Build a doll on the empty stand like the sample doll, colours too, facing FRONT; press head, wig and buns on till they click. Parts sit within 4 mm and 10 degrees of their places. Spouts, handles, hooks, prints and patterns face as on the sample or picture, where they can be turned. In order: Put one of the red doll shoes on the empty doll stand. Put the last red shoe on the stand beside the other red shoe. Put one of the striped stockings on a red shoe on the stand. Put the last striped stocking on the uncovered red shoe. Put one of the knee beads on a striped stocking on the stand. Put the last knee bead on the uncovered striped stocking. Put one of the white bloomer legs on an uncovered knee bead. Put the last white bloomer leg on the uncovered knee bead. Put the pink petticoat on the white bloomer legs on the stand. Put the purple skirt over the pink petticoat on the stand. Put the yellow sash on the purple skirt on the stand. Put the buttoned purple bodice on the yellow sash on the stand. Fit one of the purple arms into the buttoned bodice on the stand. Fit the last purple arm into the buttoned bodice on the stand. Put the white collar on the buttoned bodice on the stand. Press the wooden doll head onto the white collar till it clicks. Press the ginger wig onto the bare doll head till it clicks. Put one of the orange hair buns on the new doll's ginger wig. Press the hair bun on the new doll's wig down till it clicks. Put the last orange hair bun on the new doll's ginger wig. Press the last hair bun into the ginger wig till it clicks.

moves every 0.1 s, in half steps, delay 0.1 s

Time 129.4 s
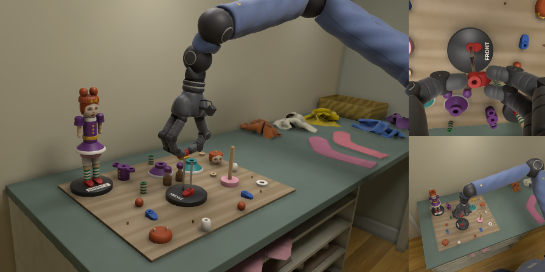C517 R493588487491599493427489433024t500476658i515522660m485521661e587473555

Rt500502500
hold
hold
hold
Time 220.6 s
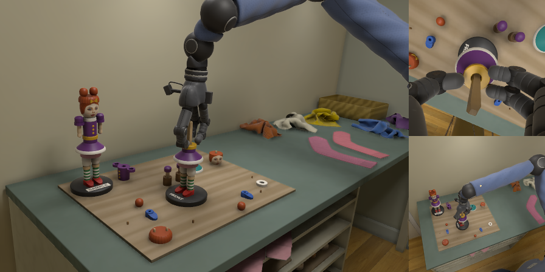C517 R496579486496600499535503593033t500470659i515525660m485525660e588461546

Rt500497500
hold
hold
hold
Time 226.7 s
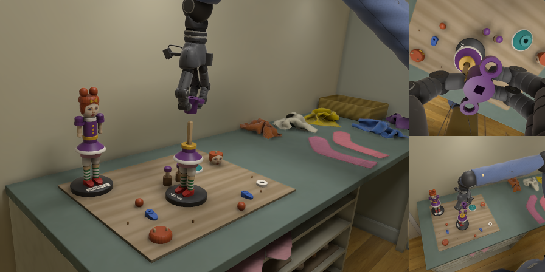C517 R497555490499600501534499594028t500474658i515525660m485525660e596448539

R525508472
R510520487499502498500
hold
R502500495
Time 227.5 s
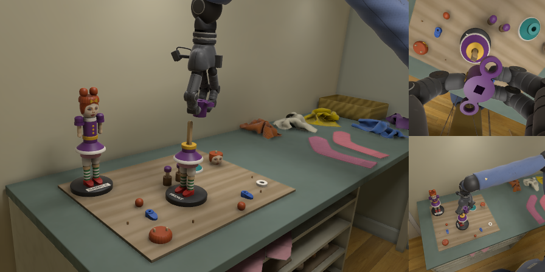C517 R502556485500600501535500594028t500474658i515525660m485525660e597448540

R468504497500496500500
R468510497
R479512496503498501500
R492508497
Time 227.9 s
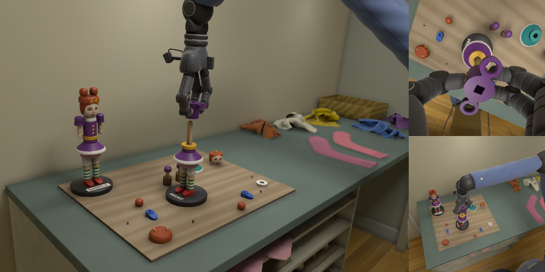C517 R496558485500600500534499594028t500474658i515525660m485525660e594449537

hold
hold
hold
hold
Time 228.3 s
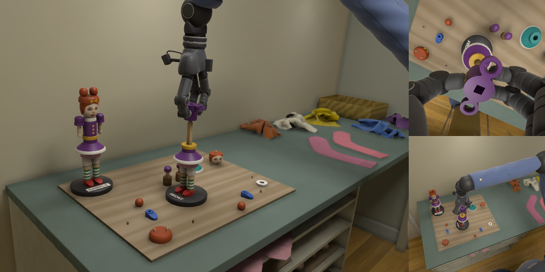C517 R496559485500600501533499594028t500474658i515525660m485525660e593449536

R500502496
R500504496
R501508497
R501514497
R501532497
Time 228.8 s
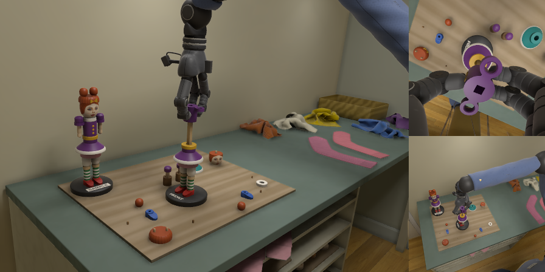C517 R495560485500600501533499594028t500474658i515525660m485525660e592450537

R501548497
R501556497
R501554497
R501542497
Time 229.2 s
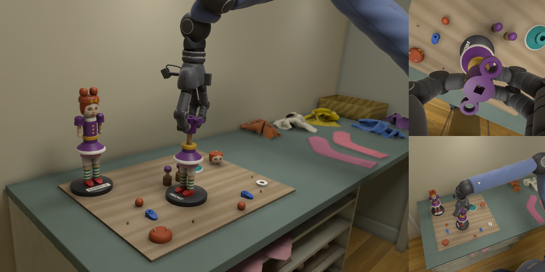C517 R495569485500600501533499594028t500474658i515525660m485525660e589455539

R501528497t500504499i500495498m500497499
R501512497t500501500i500498500m500499500
Rt500499500i500501500m500501500
Rt500498500i500502500m500502500
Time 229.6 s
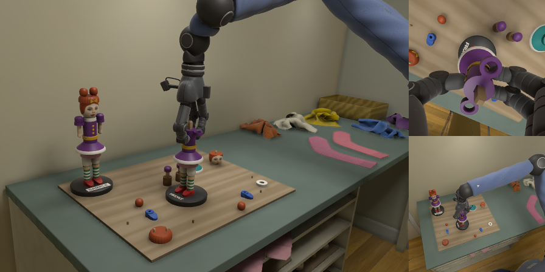C517 R496576485500600501533499594029t500474658i515525660m485525660e587458541

Rt500497500i500504500m500504500
Rt500496500i500505500m500505500
Rt500495500i500505500m500505500
Ri500503500m500503500
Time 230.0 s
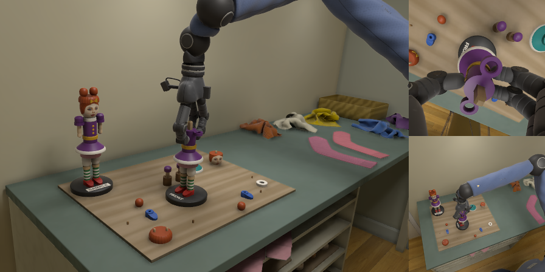C517 R496576485500600501533499594035t500471659i515529660m485529660e587459541

hold
hold
hold
hold
R501472497500502500500e507488495
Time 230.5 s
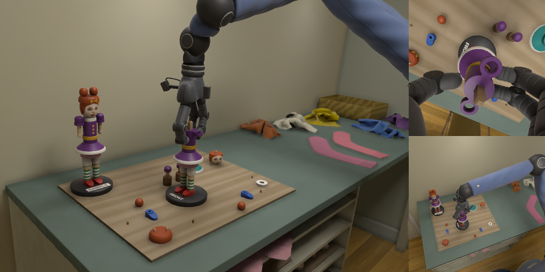C517 R496576485499600501533499594042t500467659i515532660m485531660e587459541

R501446497500504500500t500506500i500495500m500496500e515474489
R500430504500506500500t500507500m500495500e519470489
R499436512500512500500i500495500m500495500e517478495
R496450521499532498500i500495500m500495500e511492504
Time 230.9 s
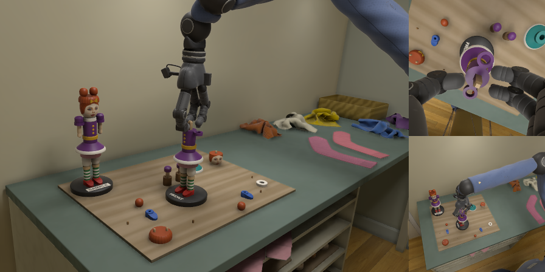C517 R495566486499600501536499593033t500473659i515528660m485528660e590454539

R495466528499552498500t500497500i500499500m500499500e503506512
R494482531500562500500t500502498i500496498m500496498e505502507
R493492529500564500500t500501500i500498500m500498500e506494499
R494498527500562500500t500504498i500495498m500496498e500504504
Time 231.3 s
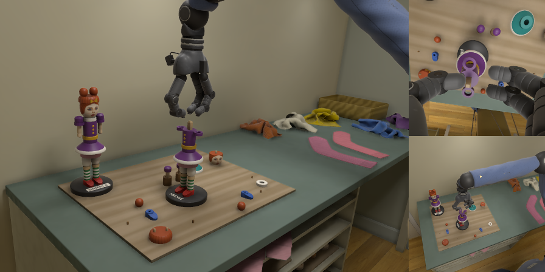C517 R494560492500600500568500574029t500474658i515524660m485524659e592453541

R494510527500560500500t500509496i500491497m500492497e493522518
R492532536500556500500t500501500i500499500m500499500
R491554545500550500500t500498502i500503502m500502502
R490576548500544500500
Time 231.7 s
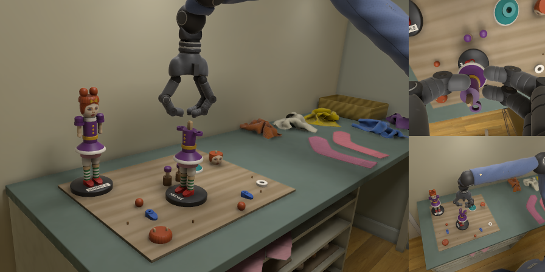C517 R492564499500600500592500539018t500479656i515519658m485520658e592455544

R491590543500542500500
R492596536500542500500
R493596534501542502500m500501500e479568537
R496590530501538502500
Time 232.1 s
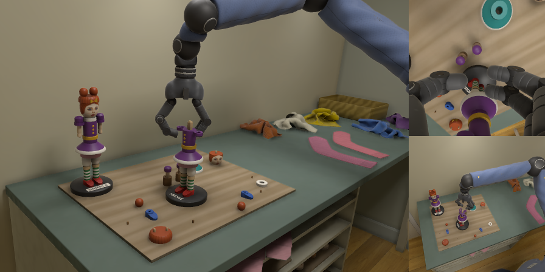C517 R490584508501600499600499509026t500475658i515523660m485523660e588469553

R497578523501534502500
R497558514501532502500
R497538508500528500500
R501518502500518500500
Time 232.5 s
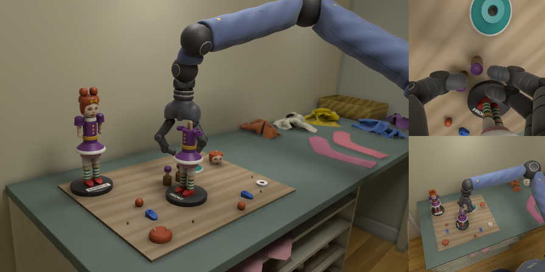C517 R489599513500600500599500484026t500475659i515523660m485524660e585480559

hold
hold
hold
R499516498
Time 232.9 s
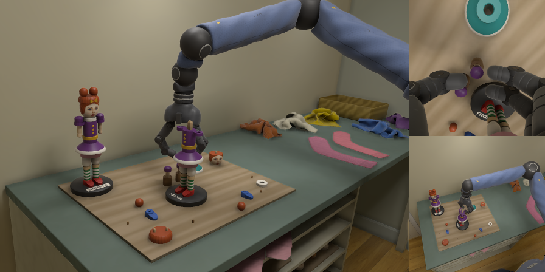C517 R489600514500600500598500479026t500475659i515523660m485524660e585483560

R497534499
R499538498
R499526498
hold
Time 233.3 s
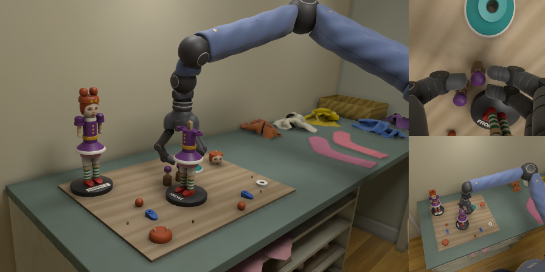C517 R489607514500600500598500479026t500475659i515523660m485524660e583486560

R503502497
hold
Rt500505500i500495500m500495500
hold
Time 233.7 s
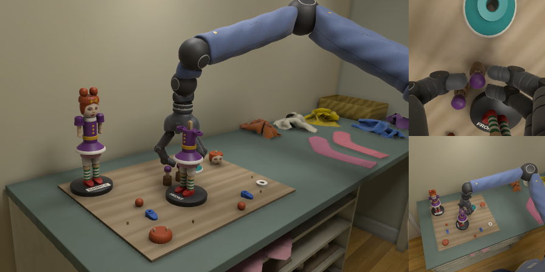C517 R489608514500600500598500479026t500475659i515523660m485524660e583487561

Rt500505500i500495500m500495500
Rt500503500i500495500m500495500
Rt500503500i500496500m500495500
Rt500498500i500499500m500499500
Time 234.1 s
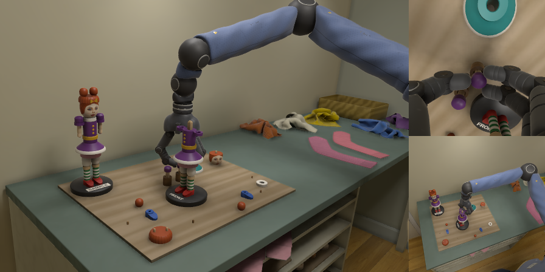C517 R489608514500600500598500479015t500480659i515517661m485518660e583487561

Rt500500499i500499499m500500499
Rt500502498i500498498m500499498
hold
Rt500504498i500497499m500497499
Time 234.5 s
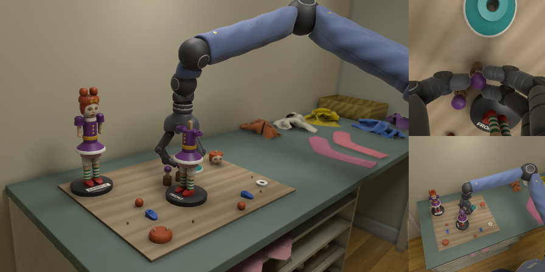C517 R489608514500600500598500479014t500480658i515516660m485517659e583487561

Rt500503499
hold
hold
R501480497t500503499e499488492
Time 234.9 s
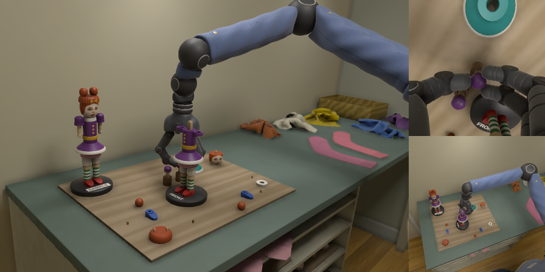C517 R489608514500600500598500479013t500481658i515515660m485516659e583487561

R501464497
R500454496
R503454497502504499500
R509444492502524499500
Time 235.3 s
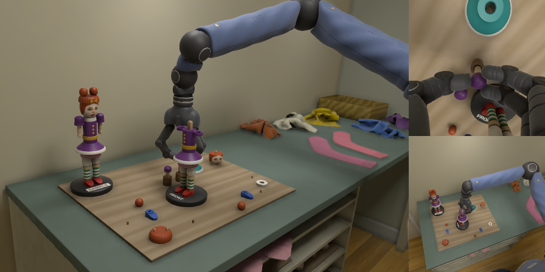C517 R489601514500600500598500479013t500481658i515515660m485516659e584483560

R521432484500546500500e520464496
R536418473500558500500e534442492
R549408463500560500500e538438492
R553406457500562500500e542432486
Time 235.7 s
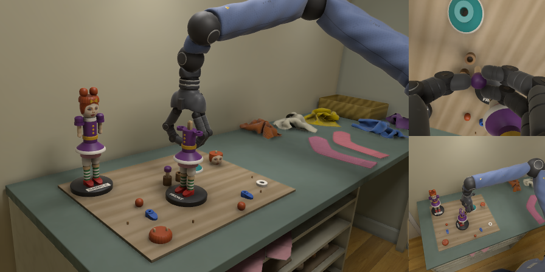C517 R494587510500600500586500449013t500481658i515515660m485516659e589475559

R551408456499564498500e540436482
R540412452499566498500e534432468
R527418447497568499500e524442465
R514424443497570499500e515442454
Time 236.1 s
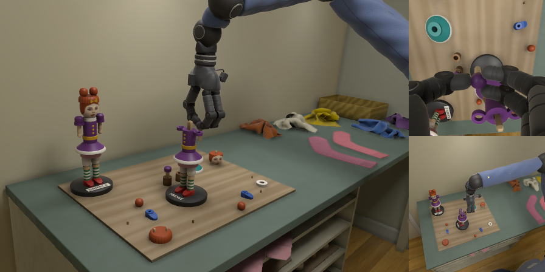C517 R504569501499600500554501416013t500481658i515515660m485516659e598460555

R506434443499570498500e503458457
R496438441499568498500e495460448
R489444439499568498500e491464445
R488456442500568500500e483482457
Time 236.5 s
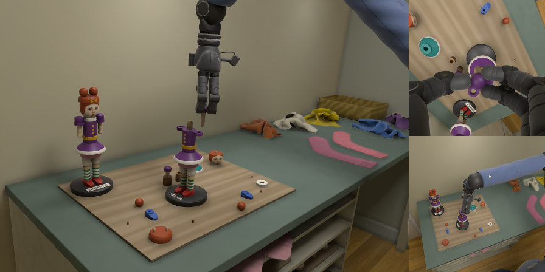C517 R504555490500600500507500400013t500481658i515515660m485516659e600449545

R488476448500564500500e482492469
R492502466498546501500e487494475
R496518480498528501500e490498487
R500516491e492508501
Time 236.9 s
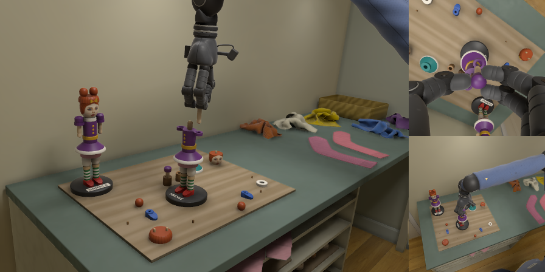C517 R502552481500600500468500405013t500481658i515515660m485516659e598445537

R500504496500504500500
hold
R501498497
R501500497
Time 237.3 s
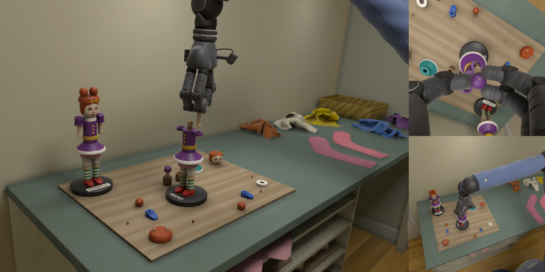C517 R502554480500600500464500407013t500481658i515515660m485516659e597445536

R502508499497500503500
R503514501495500504500
R503510503
hold
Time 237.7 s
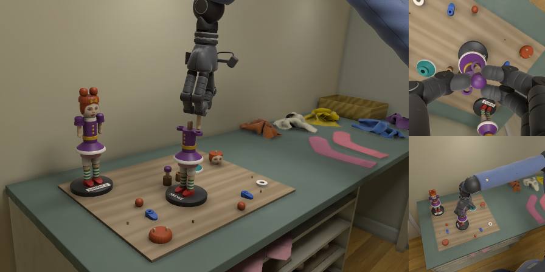C517 R502556481498600498464498407013t500481658i515515660m485516659e598447539

hold
hold
hold
R501500497
R501504497
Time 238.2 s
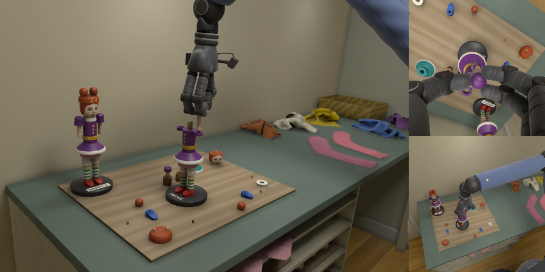C517 R502556481498600498464497407013t500481658i515515660m485516659e598447540

R501506497
R501510497
R501516497
R501524497
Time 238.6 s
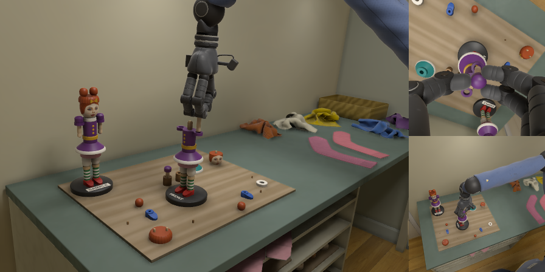C517 R502558481498600498464497407013t500481658i515515660m485516659e597448541

R501532497
R501536497
R501530497501500502500e491516508
R503520497t500502499e493510505
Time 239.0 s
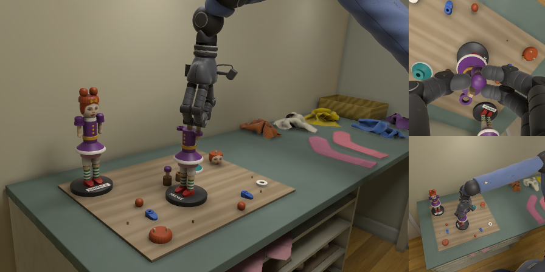C517 R502565481498600498464497407013t500481658i515515660m485516659e595452542

R503508497t500501500i500499500m500499500
Rt500499500i500501500m500501500
Rt500498500i500502500m500502500
Rt500496500i500504500m500504500
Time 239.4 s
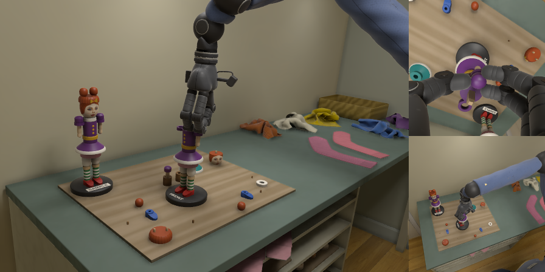C517 R502568481497600498464497407014t500481658i515516660m485517660e594453543

Rt500496500i500504500m500504500
Ri500504500
Ri500504500m500502500
hold
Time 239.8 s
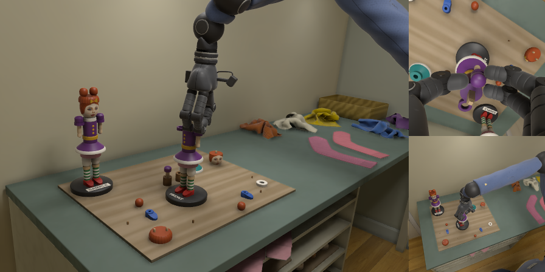C517 R502568481497600498464497407022t500476658i515520660m485521660e594453543

Rm500501500
hold
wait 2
R497472499
R492446506t500499500i500501500m500501500
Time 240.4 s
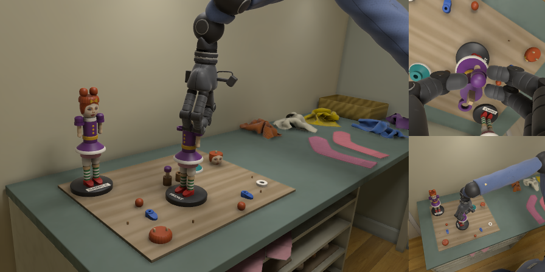C517 R502568481497600498464497407024t500476658i515523660m485522660e594453543

R473438529
R452452556501500497500e496486476
R434476573503500497500m500501500e479498472
R428504575e465514476
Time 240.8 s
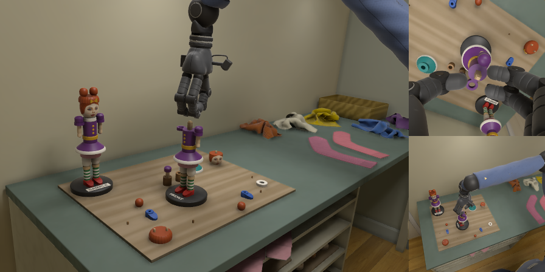C517 R497557487498600498464497407026t500475658i515523660m485523660e596449540

R435536572504502498500e455532487
R445558563e453544497
R465582539502500499500e456552510
R484602518e461560521
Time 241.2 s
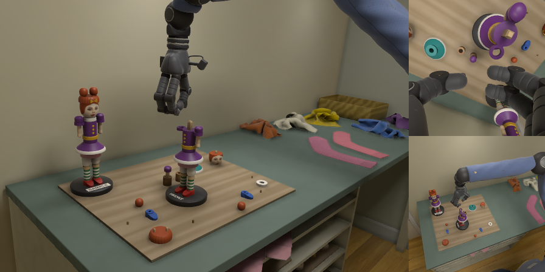C517 R483563503500600499464499407026t500475658i515523660m485524660e589454537

R495610504e466562526
R500608500
R500598496
R502586495
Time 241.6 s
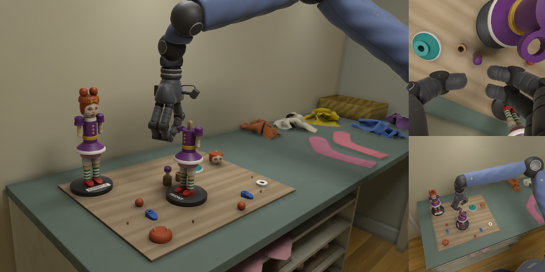C517 R480585506501600499464500407026t500475658i515523660m485524660e582465542

R501564497
R501542497e485524505
R501518497e491510500
Re495506498
